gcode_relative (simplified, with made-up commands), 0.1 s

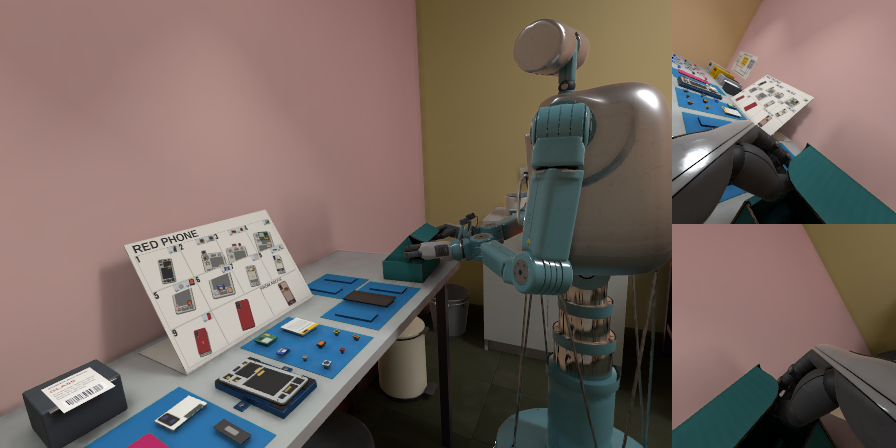R 478 -110 100, 87 44 -24, 47 -88 10, 3, tips 12 35 124, 22 55 126, 4 51 125. L 468 83 103, 91 -35 -23, -38 -92 -10, 2, tips 15 -38 124, 22 -57 126, 4 -54 126. Base. Camera 10 1122 433, 57 -80 -19, -82 -56 -9

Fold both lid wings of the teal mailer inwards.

T1 G91 G1 X-1.4 Y-0.2 Z-3.8 A0.0 B0.0 C0.0 S0.5
T1 M100 (thumb) 1.0 0.4 0.1
T2 G91 G1 X-2.4 Y0.9 Z-3.7 A-0.4 B-0.4 C-0.2 S0.0
